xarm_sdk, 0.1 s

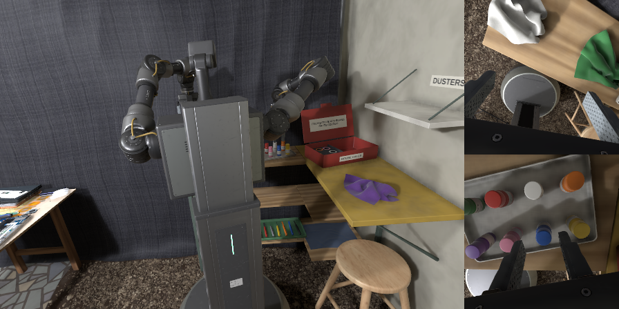R 447 -453 105, 14 -1 -99, -2 -100 1, 42. L 554 25 294, 0 0 -100, 0 -100 0, 110. Base. Camera -803 112 548, 91 -20 -36, -25 -97 -8
right.set_servo_cartesian([447.2, -453.5, 104.8, 179.5, -8.0, -1.3])
right.set_gripper_position(327)
left.set_servo_cartesian([553.9, 24.8, 294.3, 179.9, -0.1, 0.0])
left.set_gripper_position(850)
base.move(0.0, 0.0, 0.0)

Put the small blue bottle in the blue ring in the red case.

right.set_servo_cartesian([445.2, -455.6, 86.6, 180.1, -7.6, -1.4])
right.set_gripper_position(303)
left.set_servo_cartesian([554.0, 24.6, 294.3, 179.9, -0.1, 0.0])
base.move(-0.1, 0.0, 0.0)
